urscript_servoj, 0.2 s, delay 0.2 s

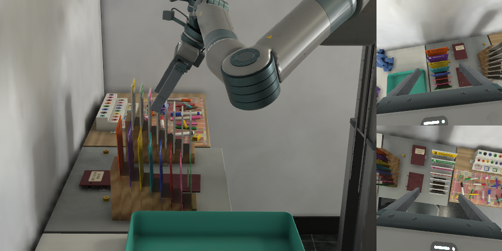R joints 74 46 -85 137 65 -94 90, 473 -188 334, 23 0 -97, 0 -100 0, 128. L joints 55 45 -66 137 41 -99 76, 540 190 334, 50 -3 -87, -3 -100 2, 128. Torso joints 899. Base. Camera 480 1567 760, -1 -94 -34, -100 1 1
servoj([1.2991, 0.7986, -1.4766, 2.3983, 1.1322, -1.6440, 1.5702]) # right
rq_move(0) # right
servoj([0.9551, 0.7842, -1.1484, 2.3915, 0.7215, -1.7260, 1.3303]) # left
rq_move(0) # left
set_torso([0.899])
set_base([0.000, 0.000, 0.0000])

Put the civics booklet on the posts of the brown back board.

servoj([1.3008, 0.7987, -1.4755, 2.3989, 1.1352, -1.6449, 1.5706]) # right
servoj([0.9807, 0.7681, -1.1735, 2.3958, 0.7548, -1.7747, 1.3788]) # left
set_torso([0.897])
set_base([0.000, 0.000, -0.0001])
